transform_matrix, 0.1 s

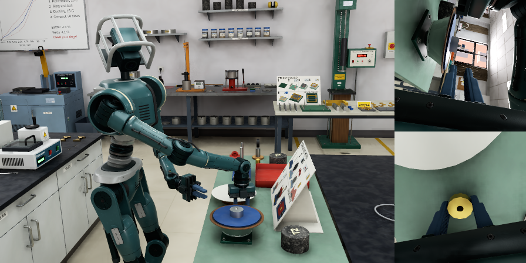R 533 -25 787, 0 1 -100, 95 32 0, 38. L 384 -98 888, 81 -59 0, 0 0 100, 15. Base. Camera 721 -1628 1564, -22 94 -25, 98 22 -3
right matrix: -0.322 0.947 -0.002 0.533 0.947 0.322 0.006 -0.025 0.006 -0.001 -1.000 0.787; gripper: 0.038
left matrix: 0.590 0.003 0.808 0.384 0.808 -0.004 -0.590 -0.098 0.002 1.000 -0.005 0.888; gripper: 0.015
base: 0.000 0.000 0.000

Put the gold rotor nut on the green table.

right matrix: -0.324 0.946 0.000 0.534 0.946 0.324 0.006 -0.024 0.006 0.002 -1.000 0.778; gripper: 0.000
left matrix: 0.590 0.002 0.808 0.384 0.808 -0.004 -0.590 -0.097 0.002 1.000 -0.004 0.888
